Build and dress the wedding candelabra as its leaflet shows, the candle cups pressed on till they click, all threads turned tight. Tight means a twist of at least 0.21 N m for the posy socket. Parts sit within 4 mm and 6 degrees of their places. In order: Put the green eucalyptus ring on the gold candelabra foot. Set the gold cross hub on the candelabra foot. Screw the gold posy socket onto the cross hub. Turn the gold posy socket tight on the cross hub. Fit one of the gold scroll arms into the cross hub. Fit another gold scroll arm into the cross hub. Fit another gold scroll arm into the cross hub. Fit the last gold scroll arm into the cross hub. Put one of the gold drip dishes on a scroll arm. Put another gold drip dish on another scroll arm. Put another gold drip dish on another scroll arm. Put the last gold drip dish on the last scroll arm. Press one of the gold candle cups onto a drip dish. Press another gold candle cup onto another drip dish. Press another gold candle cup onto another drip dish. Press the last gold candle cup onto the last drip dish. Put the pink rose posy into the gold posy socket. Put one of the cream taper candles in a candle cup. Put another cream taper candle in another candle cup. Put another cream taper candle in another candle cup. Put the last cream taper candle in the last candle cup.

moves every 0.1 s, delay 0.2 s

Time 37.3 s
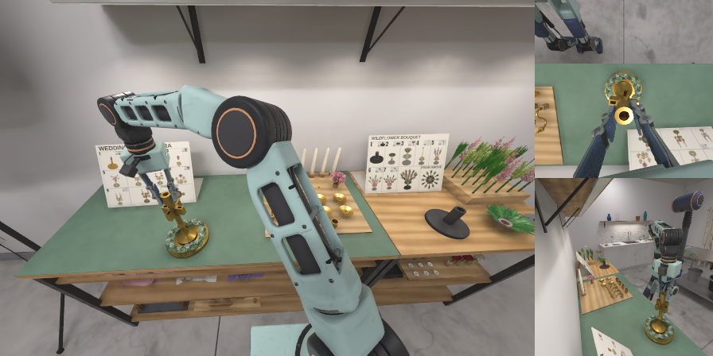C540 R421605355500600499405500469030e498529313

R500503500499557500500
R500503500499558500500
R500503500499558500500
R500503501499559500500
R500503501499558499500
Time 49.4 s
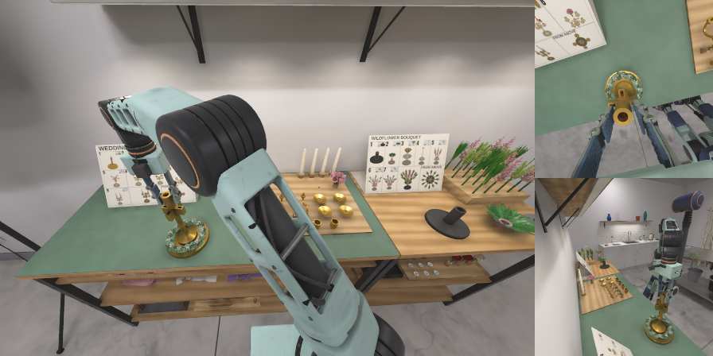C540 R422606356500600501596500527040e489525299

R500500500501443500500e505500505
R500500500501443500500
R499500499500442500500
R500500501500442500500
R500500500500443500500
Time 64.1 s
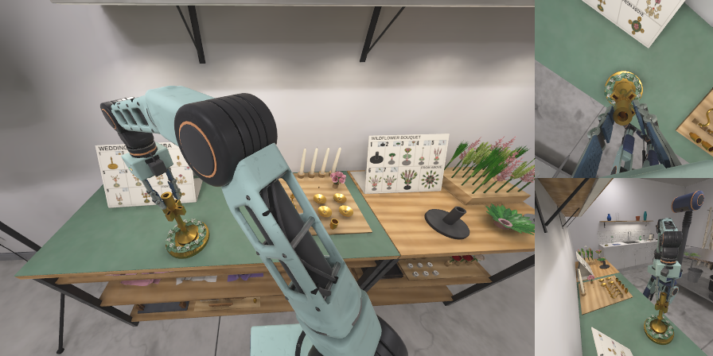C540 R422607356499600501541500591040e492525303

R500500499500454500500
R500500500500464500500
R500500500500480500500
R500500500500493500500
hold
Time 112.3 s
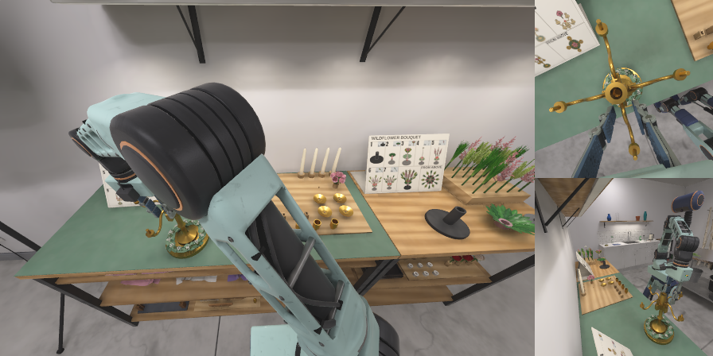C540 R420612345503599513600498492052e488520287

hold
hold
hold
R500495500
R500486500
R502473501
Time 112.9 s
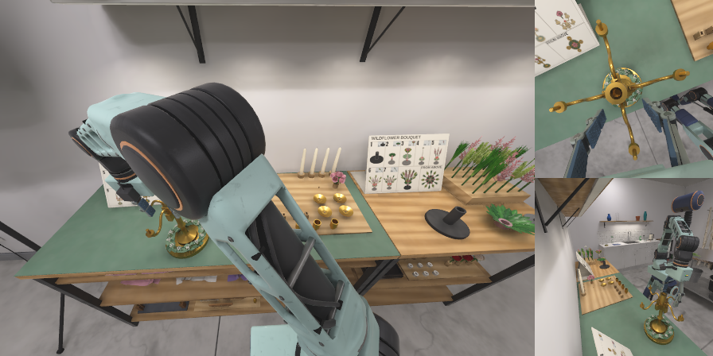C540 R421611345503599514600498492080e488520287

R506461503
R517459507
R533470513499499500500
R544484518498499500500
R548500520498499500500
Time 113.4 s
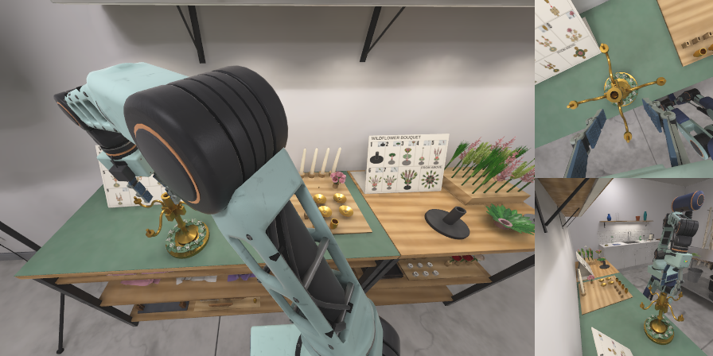C540 R431593350502599513600499493080e496515286

R549511520499499500500
R548517519499499500500
R548519519499499500500
R547521520499499499500
R547522520499499499500
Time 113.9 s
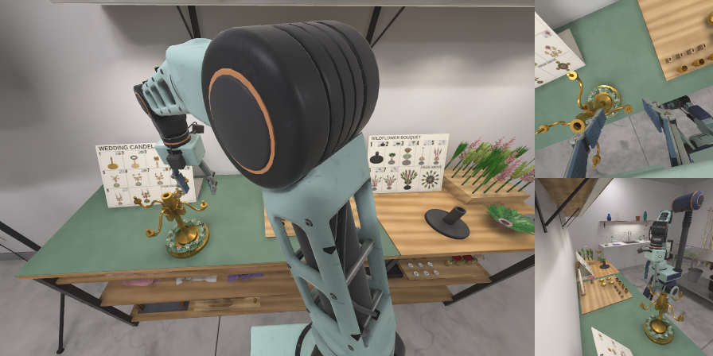C540 R457600360501599510600499495080e508509286

R547522520499499500500
R547521519499499500500
R547521519499499500500
R547522519499499500500
R548522519499499499500
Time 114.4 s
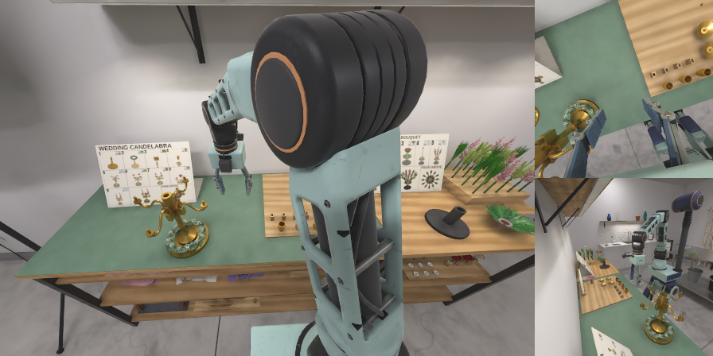C540 R483612371501600508600499497080e515509290

R546521519499499500500
R547521519499499500500
R547521519499499500500
R548522519499499499500
R548522520499499499500
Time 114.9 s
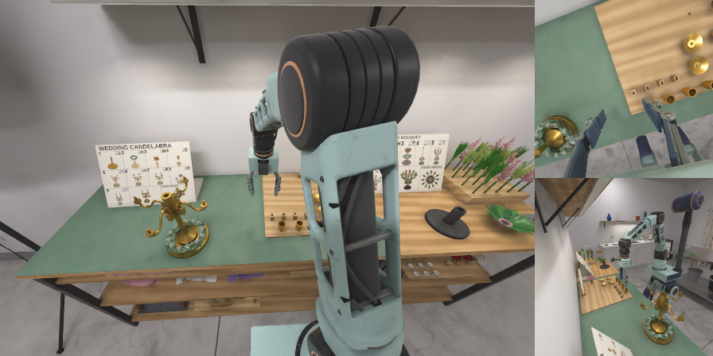C540 R509624381500600505600500499080e519512299

R546521519499499500500
R547521519499499500500e510513524
R547521519500499500500
R546521519500499500500
R548522519499499500500
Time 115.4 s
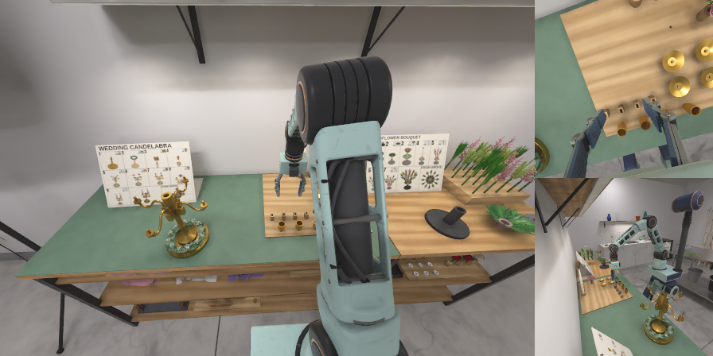C540 R531634390500600503600500501080e525519313

R547522519
R547522519500499499500
R545520518500498499500
R542519517499499500500
R535516514
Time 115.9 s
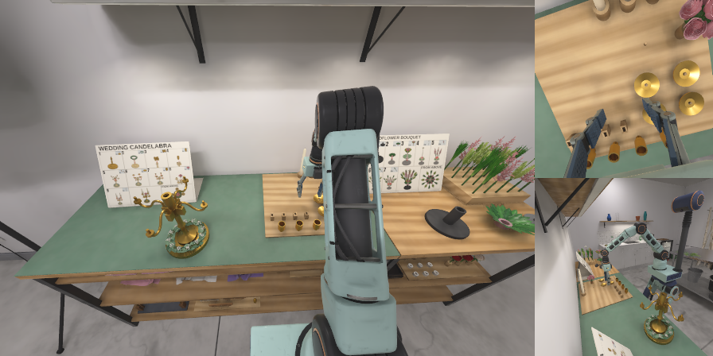C540 R559647401500600500600500504080e537531327

R524511509
R514506505501499499500
R507503503
R503502502
hold
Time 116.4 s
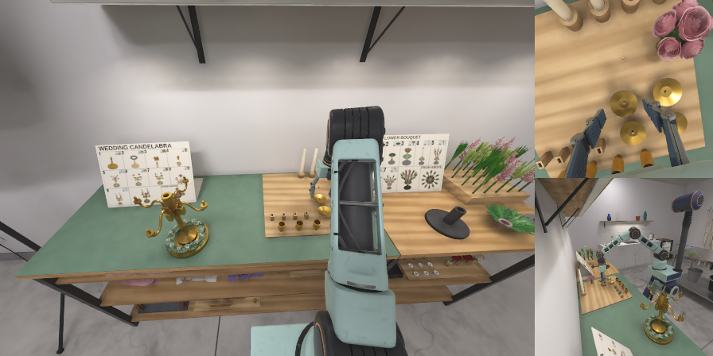C540 R569652405500600500600500505080e544538333

hold
hold
R499507501
R498515501
R498518501
R499516500
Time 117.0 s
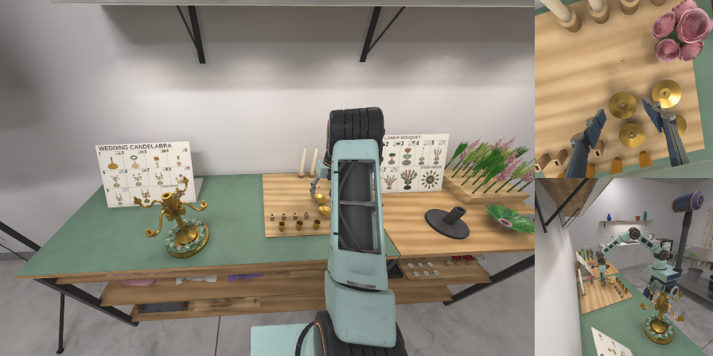C540 R569654406500600500600500505080e544540334

R500509500
hold
hold
R499500500500500500474
hold
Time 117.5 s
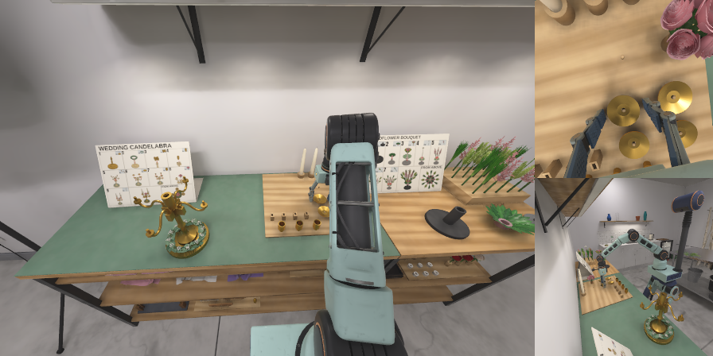C540 R569659406500600500600500505080e544542336

R500500500
hold
hold
hold
R500498500
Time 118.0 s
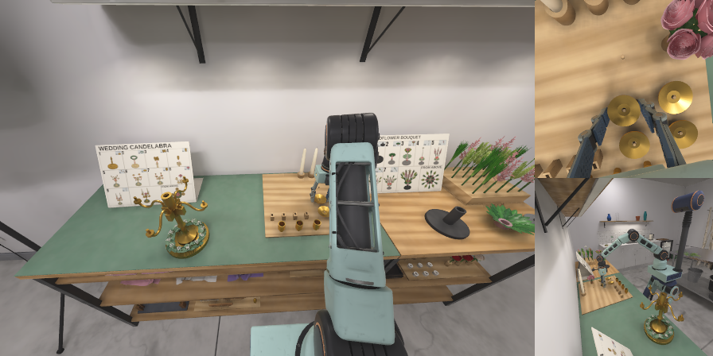C540 R569659406500600500600500505062e544542336

R499491499
R495482498
R483475493500497500500
R469472487500494500500
R460471483500493500500
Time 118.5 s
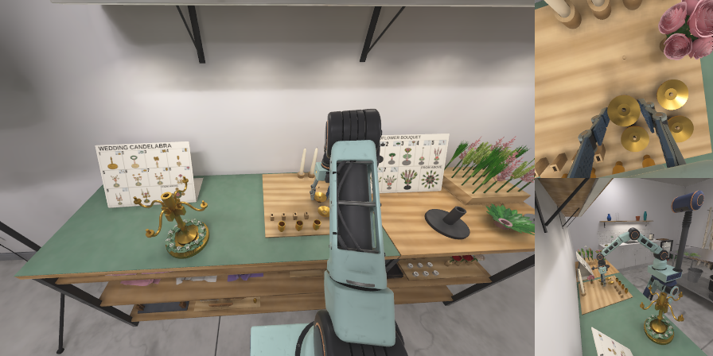C540 R563651403500600501600500508062e542537332

R456473481499493501500
R455475481499492501500
R455476481499492501500
R455476481500492501500
R454476480500492501500
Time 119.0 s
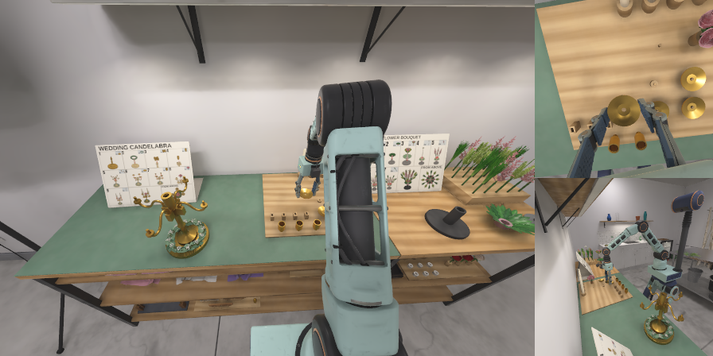C540 R542638394499600501598500520062e532523319

R455476480499493501500
R455476481499493501500
R454476481500492501500
R454476480500492501500
R454476481500492501500
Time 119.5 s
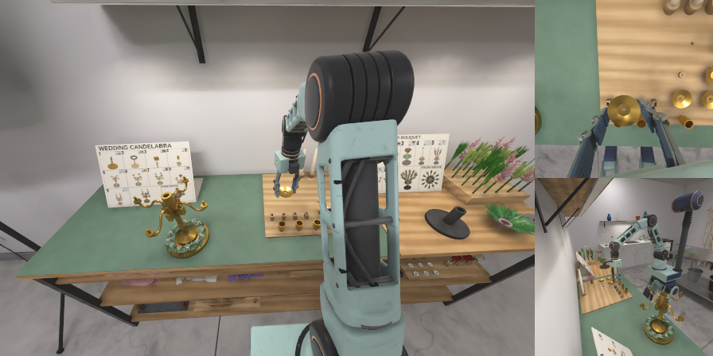C540 R515624383498600502593501536062e526514305

R454477481499492501500
R455477481499492500500
R454476481500492501500
R455476480500492501500
R455476480500492501500
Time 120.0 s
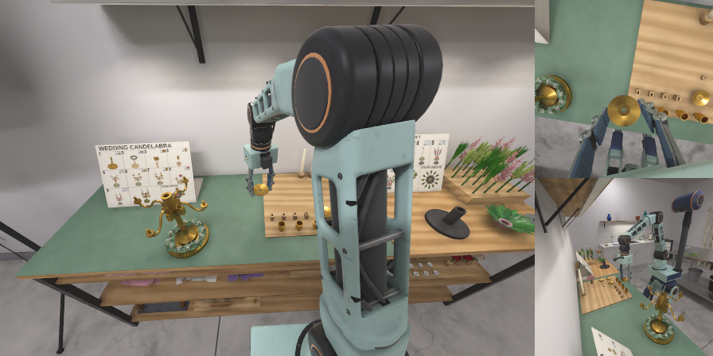C540 R490611372497600502587502549062e522510295

R454476481500492501500
R455477481499492501500
R457478482499493501500
R462481484500494501500e489501495
R473486488500495501500
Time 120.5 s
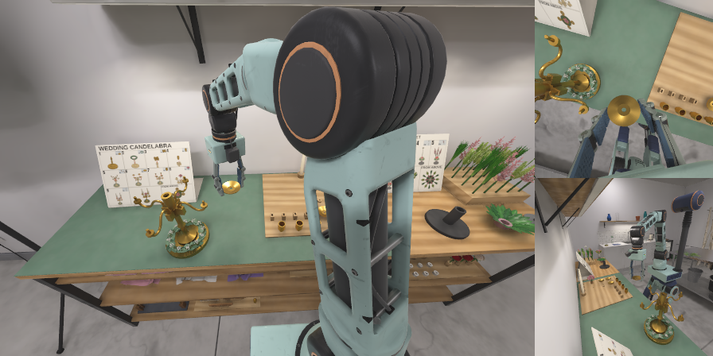C540 R466598362496600501579503561062e517509291

R483491492500497501500
R490495496500498501500
R495497498
R498499499
hold
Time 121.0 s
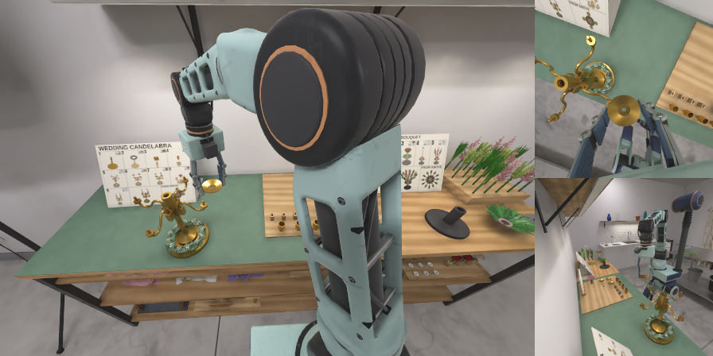C540 R459594359495600501576503565062e515509289

hold
R495505496
R489510492
R485514489500500499500
R485516488
R488516491
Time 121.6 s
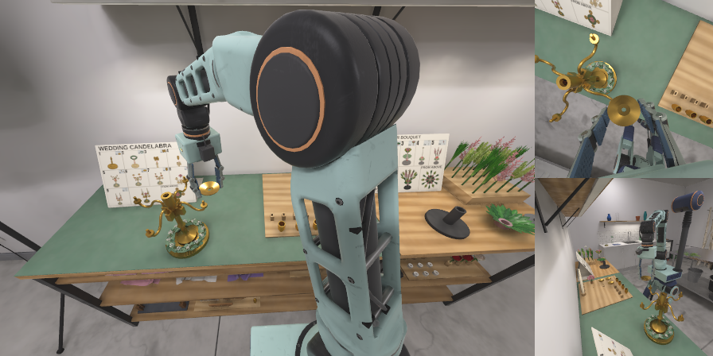C540 R455598356495600501576503565062e513509289

R492514495
R496511498
R499508500500500500500
hold
hold
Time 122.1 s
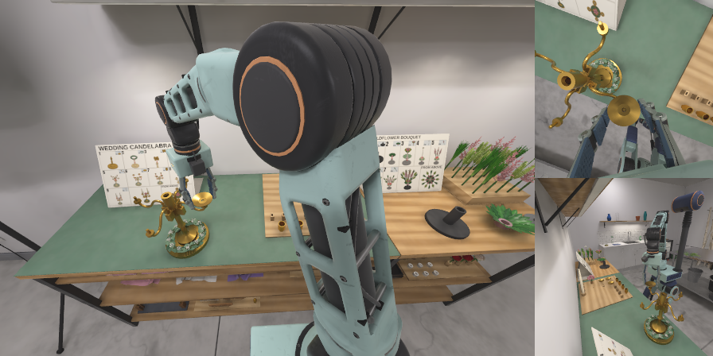C540 R451605353496600501576503565062e511510290

R500500500
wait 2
R500503500
R500507500
R500508500
R500506500
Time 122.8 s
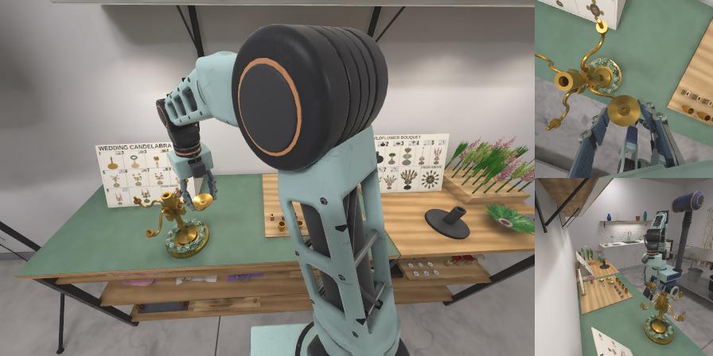C540 R451607353496600501576503565062e510510291

R500503500
hold
hold
R500501500500500500518
hold
hold
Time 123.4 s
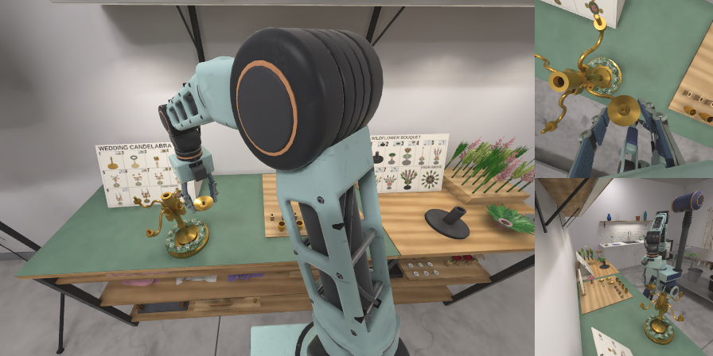C540 R451608353496600501576503565062e510511291

hold
hold
hold
R500495500
R500486500
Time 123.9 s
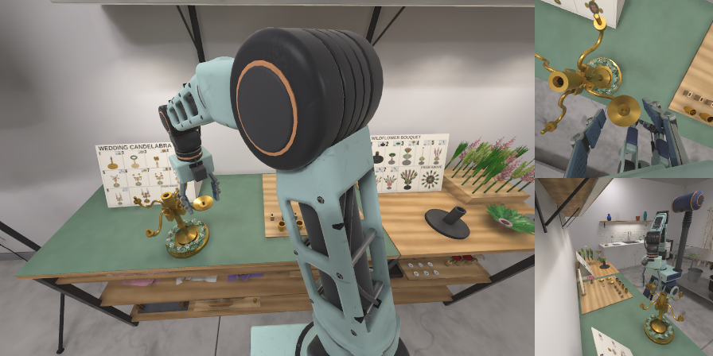C540 R451609353496600501576503565081e510511291

R504477503500501500500
R513469508500502500500
R526475515500504500500
R538491522501507500500
R544508525501508500500
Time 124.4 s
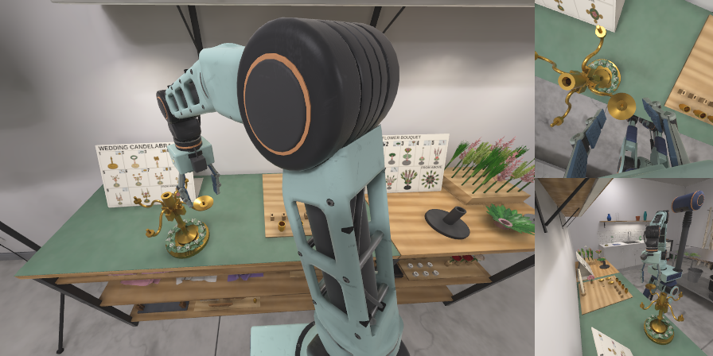C540 R456597357496600502578502562081e514509289

R546517524500508500500
R545520522500507500500
R545523521501507500500
R545524519502507499500
R545524518501508499500
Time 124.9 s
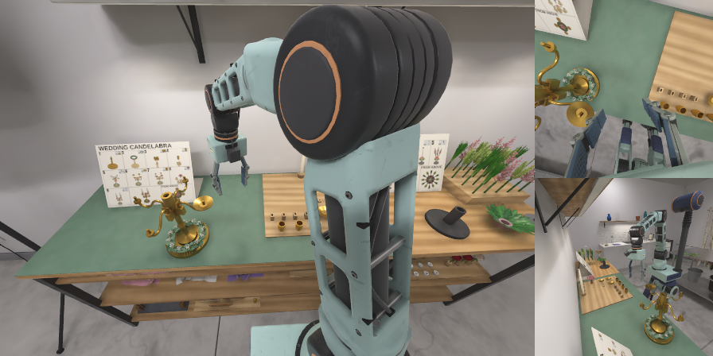C540 R478604368495600503586503552081e520508291

R545524516501508500500
R546525516501508500500
R545524514502507500500
R547525513502507499500
R546524512501507499500
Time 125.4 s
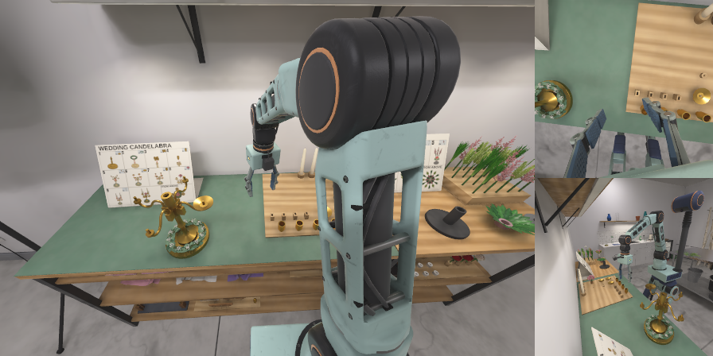C540 R503617377496600505592502539081e524510297

R548524511501508500500
R548525509501508500500
R548524507501507499500
R548524507501507499500
R549524506502508500500e511509516
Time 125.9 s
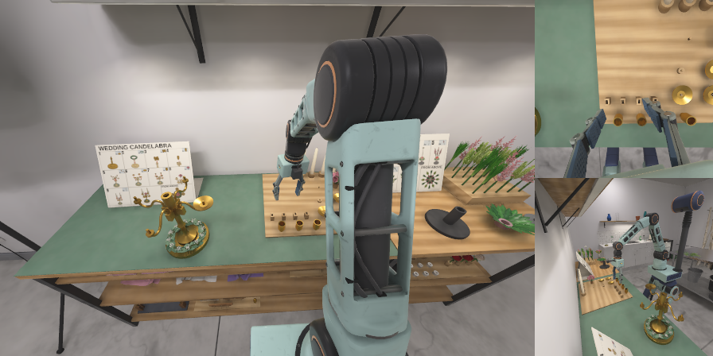C540 R531632383497600507597501525081e530513305

R548524504502508500500
R548524503501507499500
R546523502501507499500
R543521501501507499500
R534516500501505499500
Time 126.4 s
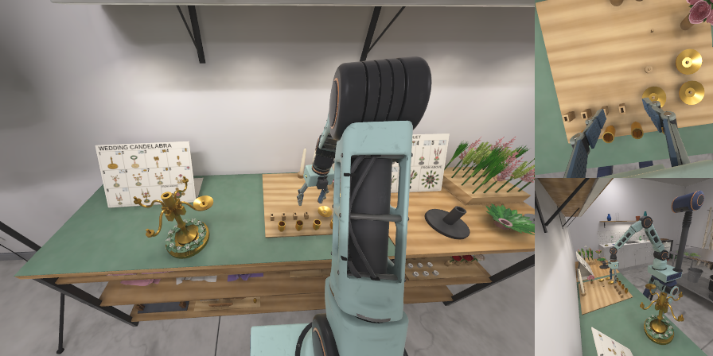C540 R555644385498600509599501512081e538519315

R524511499501503499500
R514507500501502500500
R508504500
R504502500
hold
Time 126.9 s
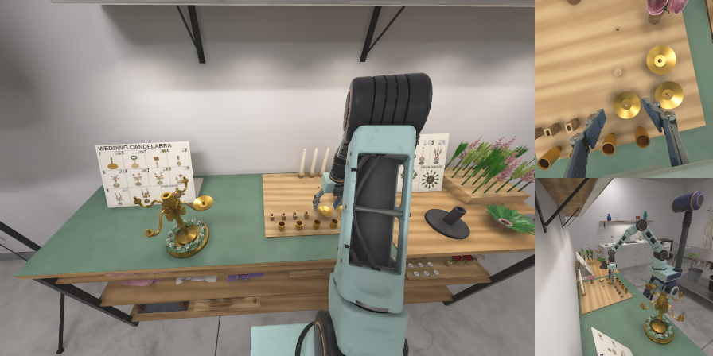C540 R570651385499599510600501505081e544523318

hold
hold
hold
R500508500
R499516501500501500500
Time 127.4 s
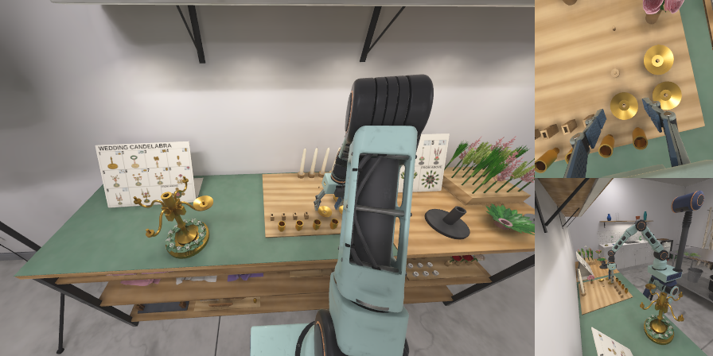C540 R570651385499599511600500505081e544523318

R499519501
R500515501
R500509499
hold
hold
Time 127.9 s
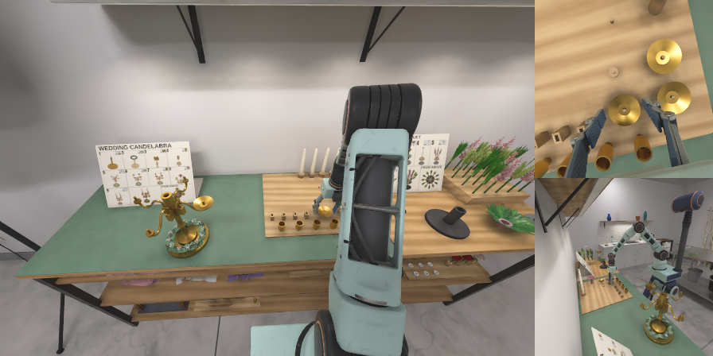C540 R570659385499599510600500504081e545526322

hold
R501500500500500500474
hold
hold
hold
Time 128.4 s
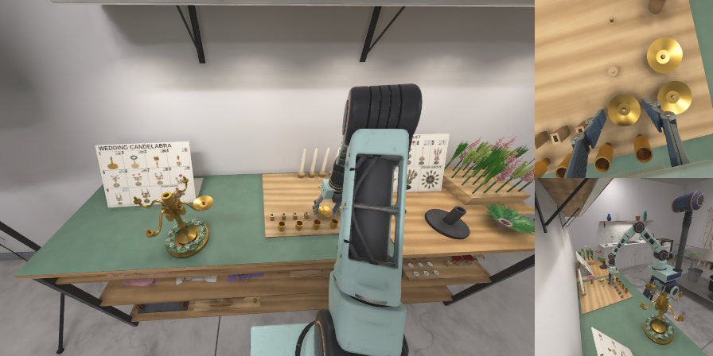C540 R570659385499599511600500504072e545526322

hold
hold
R500499500
R500491500
R497482500
R486473501500498500500
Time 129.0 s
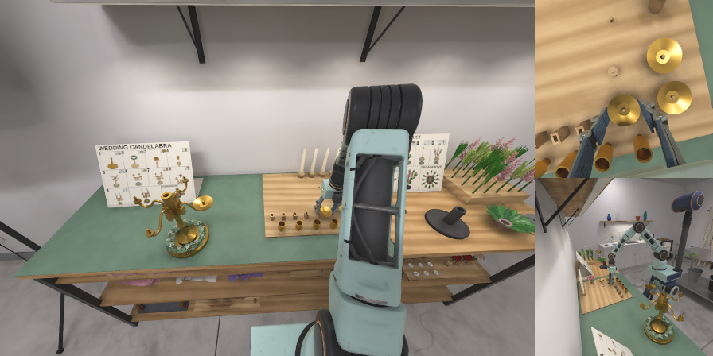C540 R570659385499599510600500504062e545525321

R474469501499496500500
R462469501499495500500
R456473502499494500500
R453477502499493500500
R451479502500493500500
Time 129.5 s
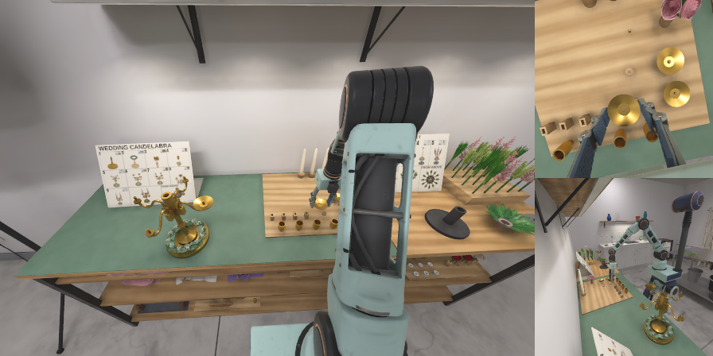C540 R555642386499599510599500511062e537518313

R450481502500493500500
R449482502499493501500
R450482502499493501500
R450482501499493501500
R450483501500493500500
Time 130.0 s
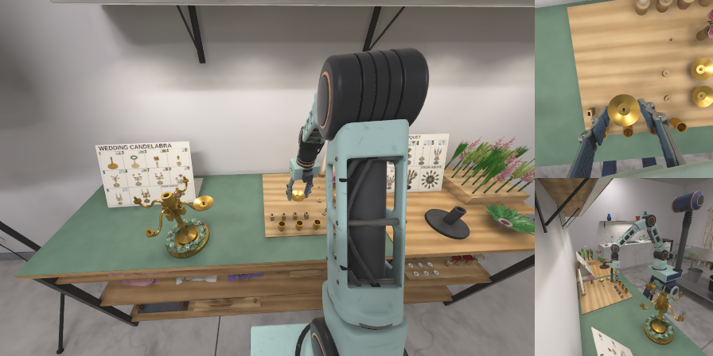C540 R527632387498600509597500524062e528514307

R450483502500493500500
R450482502500493501500
R451482502499493501500
R450483502499493501500
R449483502500493500500
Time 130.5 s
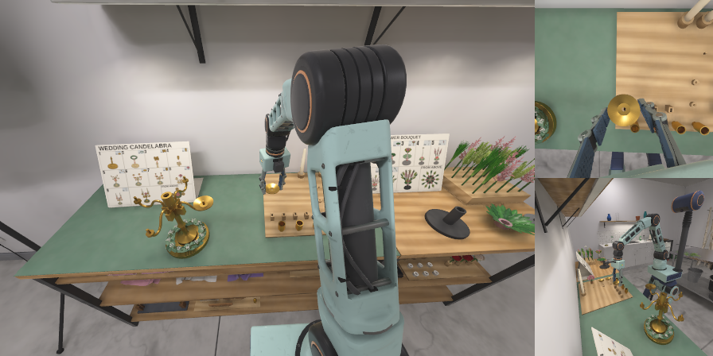C540 R503623388496600508594500535062e520514305

R450483501500494500500
R451482502500494501500e481508504
R451482502499493501500
R450483502499493500500
R451483502500493500500
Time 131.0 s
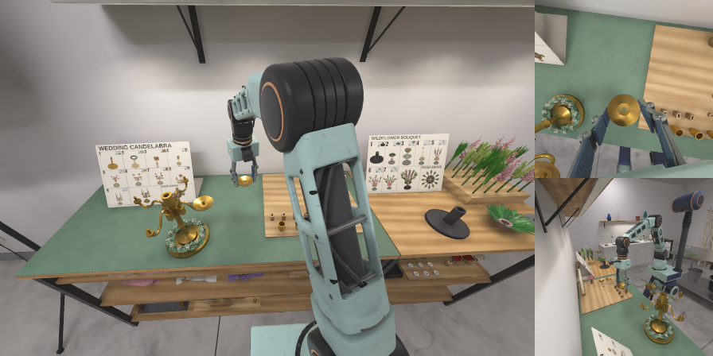C540 R473612389495600506588501548062e510518307

R451483501500493501500
R450482502500493501500
R451483502500493501500
R454485502500494501500
R461486502500494500500
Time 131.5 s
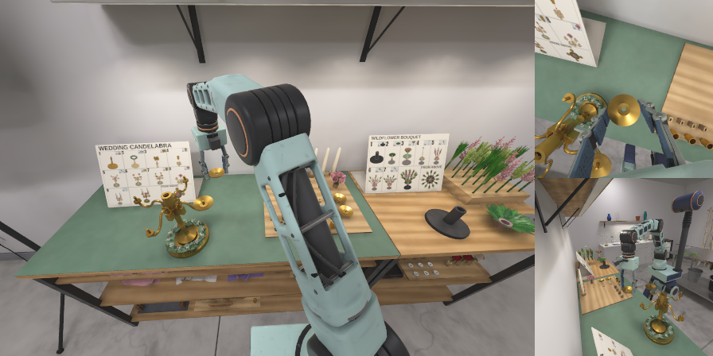C540 R446602390495600505581502559062e498528313

R471490501500496500500
R481494501500498501500
R490496500500498501500
R495498500
hold
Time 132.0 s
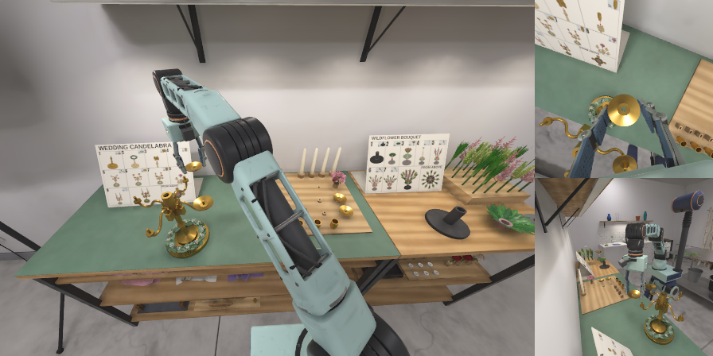C540 R432597390494600504576502565062e490540319

hold
R500500501
hold
hold
R495502496
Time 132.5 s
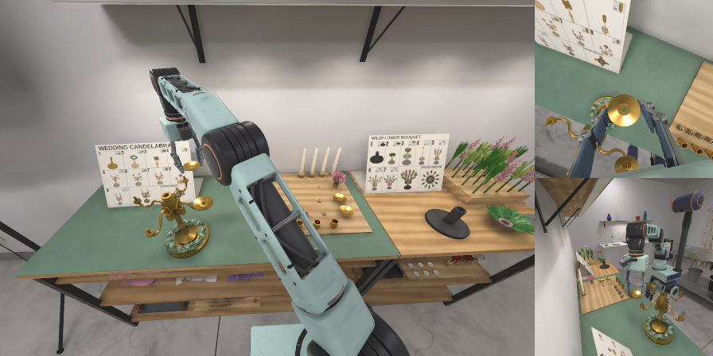C540 R431597391494600504576502565062e489541319

R489505492500500501500
R485508489
R485510488
R489511491500500501500
R494511494
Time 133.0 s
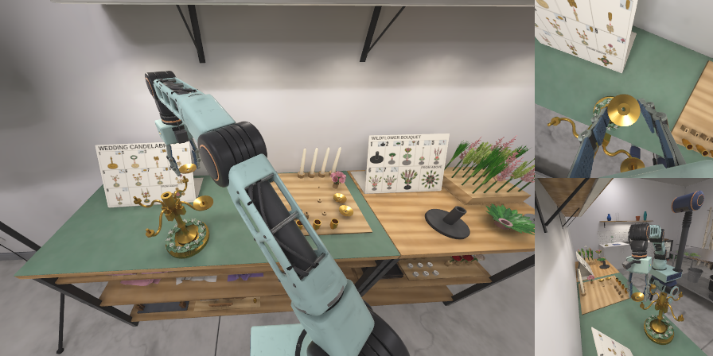C540 R426601386493600504576502565062e487540317

R498509498
R499506500
R500504500
hold
hold
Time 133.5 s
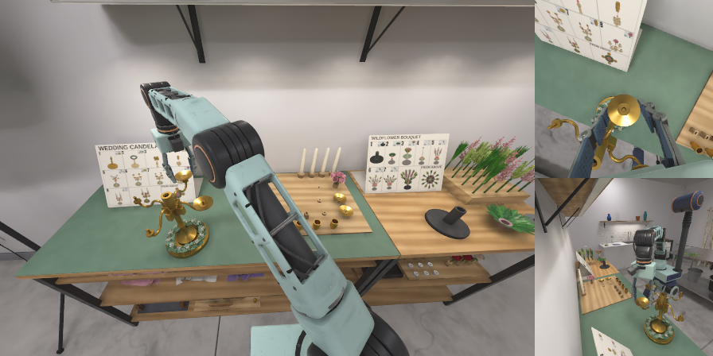C540 R424605385492600504576503565062e487539316

hold
R500503500
R500507500
R500508500
R500506500
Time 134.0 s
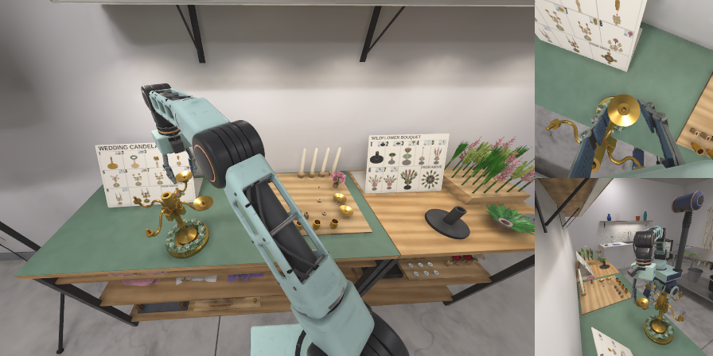C540 R424607385492600504576503565062e487539316

hold
hold
R500502500500500500518
hold
hold
hold
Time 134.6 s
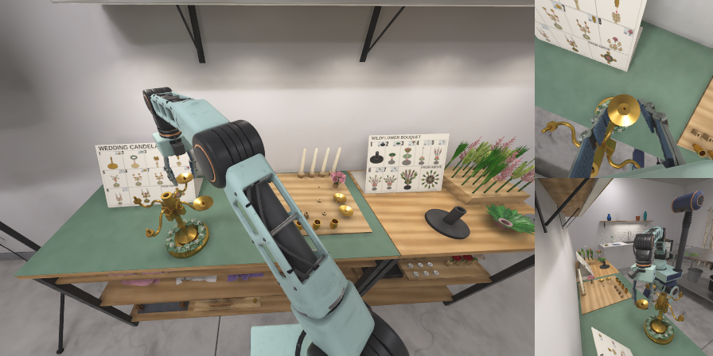C540 R424608385492600504576503565068e487539316

hold
hold
R500495500
R500486500
R508479501500501500500
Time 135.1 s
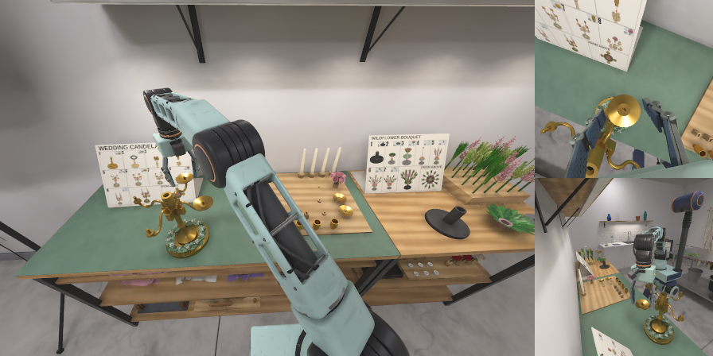C540 R424608385492600504576503565081e487538316

R524478503500503500500
R539486505500505500500
R549498506501505500500
R553509507501506500500
R552514507501506500500
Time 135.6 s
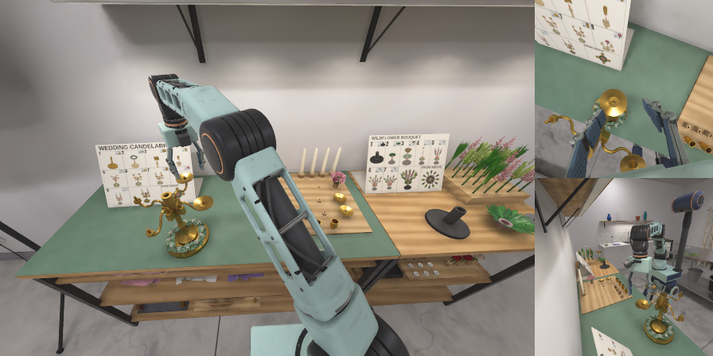C540 R436600386492600505579503561081e497528312

R552516507501506500500
R552516506501506500500
R551516506501506500500
R552517507501506500500
R552517507501506500500
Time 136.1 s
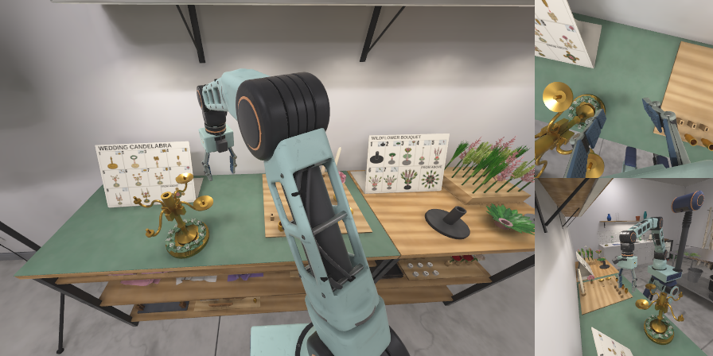C540 R468609390492599509586502551081e510519307

R552518506501506500500
R552517506501505500500e512495499
R552517507501505499500e511497501
R551517507501506499500
R552517507501506500500
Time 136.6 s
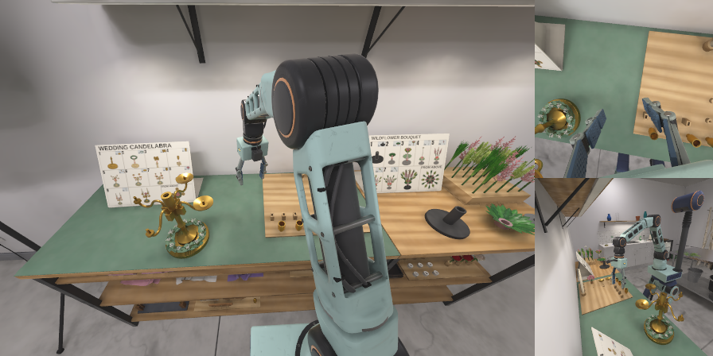C540 R493618393492599511590502543081e519516307

R553517507501506500500
R551517506501506500500
R550517506502506499500
R552518506502506499500
R552517507501506500500
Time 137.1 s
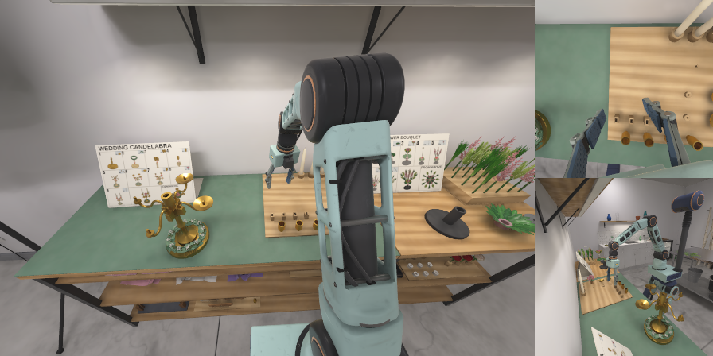C540 R522627397493599514595502532081e528517310

R552517507501506500500
R552517507501506499500
R552517506502506499500
R553518507502506500500
R552517506501506500500
